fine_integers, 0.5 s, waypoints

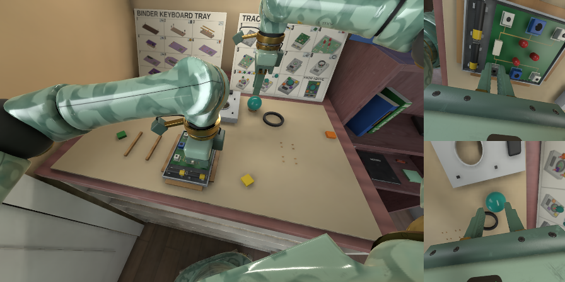R 593 -287 104, 0 0 -100, 89 -45 0, 38. L 403 -57 36, -1 0 -100, 89 -46 0, 12. Base. Head -16 51. Camera 210 -21 363, 60 -17 -78, -27 -96 0
59329,-28682,10393,26717,16520,78,3843,40340,-5680,3623,-26787,-16354,64,1243,0,0,0,-2770,8931

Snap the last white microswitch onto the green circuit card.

59271,-28620,10364,26720,16520,74,3843,40328,-5672,3276,-26854,-16236,67,2743,2,7,1,-2770,8931
